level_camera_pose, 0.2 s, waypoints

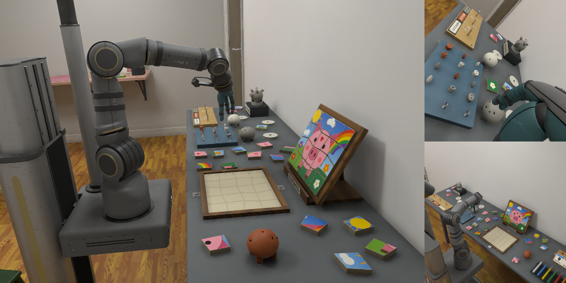R 33 287 1086, 0 100 0, 36 0 93, 78, tips 13 -7 104, 20 83 106, 5 86 105. Base. Camera 420, -2 33 94, 100 5 0
R508572521500600500536500593078t500500500i500500500m500500500 B500500500

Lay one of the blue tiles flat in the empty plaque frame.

R503586513500600500500500600078i500501500
